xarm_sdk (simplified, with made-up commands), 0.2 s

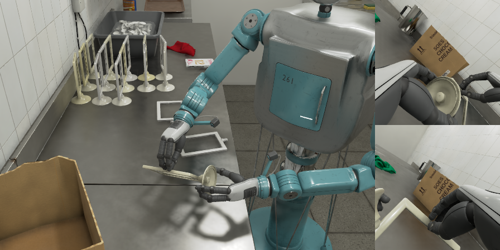R 607 -119 114, 45 24 -86, 87 11 48, 1, tips 16 39 123, 23 55 124, 6 55 124. L 544 -19 88, 21 -98 -6, -98 -21 1, 79, tips 15 0 125, 20 -98 126, 4 -90 125. Camera 1168 500 767, -61 -60 -52, -70 71 1
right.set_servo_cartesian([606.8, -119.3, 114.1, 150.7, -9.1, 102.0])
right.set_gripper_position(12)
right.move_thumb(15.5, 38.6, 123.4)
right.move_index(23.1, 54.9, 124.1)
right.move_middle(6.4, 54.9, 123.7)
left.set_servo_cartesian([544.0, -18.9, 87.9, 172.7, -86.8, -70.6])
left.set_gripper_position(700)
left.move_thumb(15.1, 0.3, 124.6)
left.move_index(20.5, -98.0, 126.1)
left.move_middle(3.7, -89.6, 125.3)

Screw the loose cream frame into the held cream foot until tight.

right.set_servo_cartesian([606.5, -119.5, 114.2, 150.7, -8.9, 102.0])
right.set_gripper_position(0)
right.move_thumb(16.0, 40.0, 121.9)
right.move_index(23.1, 57.9, 124.2)
right.move_middle(6.4, 58.4, 123.7)
left.set_servo_cartesian([543.5, -18.5, 87.7, 173.1, -86.8, -71.0])
left.set_gripper_position(571)
left.move_thumb(15.2, -6.9, 126.1)
left.move_index(20.1, -92.9, 127.1)
left.move_middle(4.1, -87.2, 125.2)
